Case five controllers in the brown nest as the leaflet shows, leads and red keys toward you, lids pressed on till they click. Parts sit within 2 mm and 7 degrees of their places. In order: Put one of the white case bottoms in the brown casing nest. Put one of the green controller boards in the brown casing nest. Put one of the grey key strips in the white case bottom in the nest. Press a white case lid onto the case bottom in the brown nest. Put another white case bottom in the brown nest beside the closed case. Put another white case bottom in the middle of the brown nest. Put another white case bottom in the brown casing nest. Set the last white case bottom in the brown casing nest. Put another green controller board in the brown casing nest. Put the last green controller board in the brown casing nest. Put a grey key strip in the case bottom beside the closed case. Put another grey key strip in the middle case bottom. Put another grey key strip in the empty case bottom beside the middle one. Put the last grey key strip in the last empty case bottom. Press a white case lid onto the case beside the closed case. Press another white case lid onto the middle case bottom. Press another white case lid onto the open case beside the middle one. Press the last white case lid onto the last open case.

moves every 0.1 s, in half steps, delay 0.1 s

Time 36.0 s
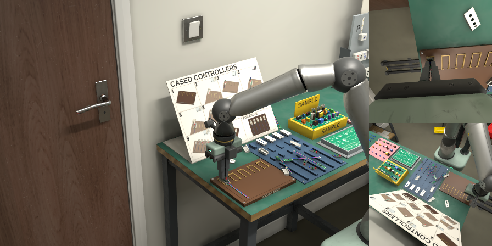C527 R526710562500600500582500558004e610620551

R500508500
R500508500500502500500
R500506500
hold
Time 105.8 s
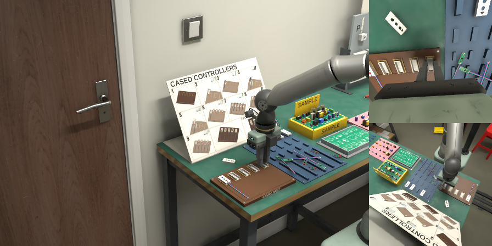C527 R561713585500600500582500557016e631611547

hold
hold
R500502500500498500510
hold
hold
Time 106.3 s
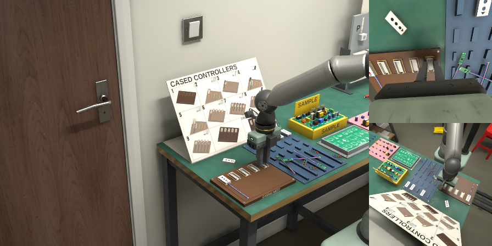C527 R561713585500600500581500558017e631612547

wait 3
R500494500
R500486500
R506480502
R519480506502500501487
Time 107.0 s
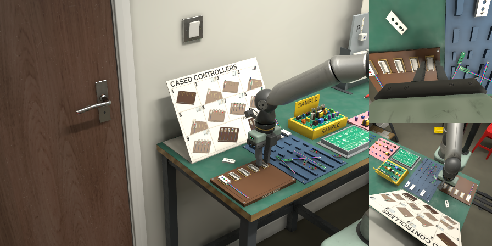C527 R561712585500600500581500558026e632611547

R552482516504496500500
R585486525508492501500
R604486531510490502500
R611486534510490502500
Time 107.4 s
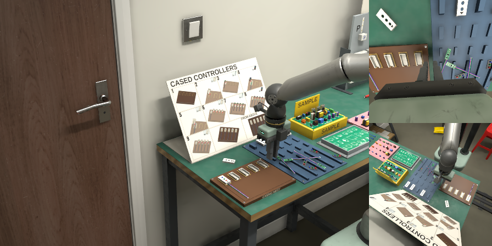C527 R569708587500600502580499560013e639609539

R608490532508492501500
R594494529508492501500
R564502519506494500500
R532510511
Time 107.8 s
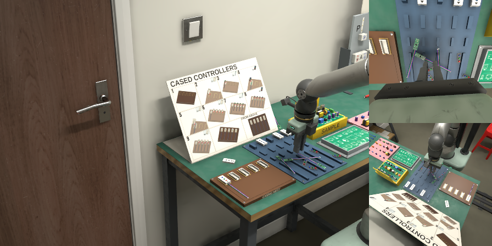C527 R595706595497599510575496566013e648608526

R511510504
R504508501
hold
hold
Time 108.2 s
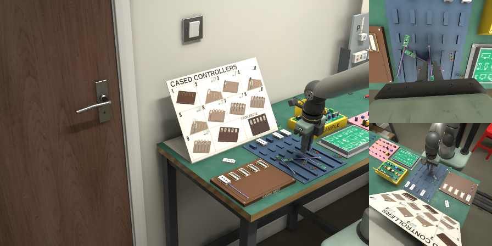C527 R600707596497599511574495567013e649608525

R498500499
hold
hold
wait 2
R496500505
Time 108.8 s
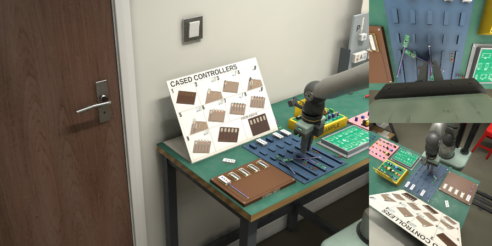C527 R600708596497599511574495566013e649608525

R493500508
R493502508
R495504507499500497500
R498510506
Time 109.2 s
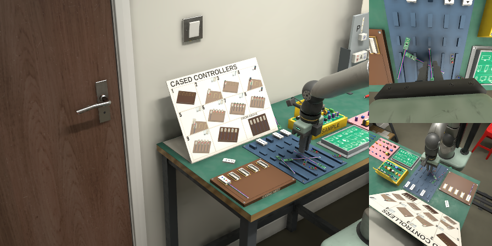C527 R598708598497599511575495566013e648608526

R499516502
R502518501
R502518501
R502514501
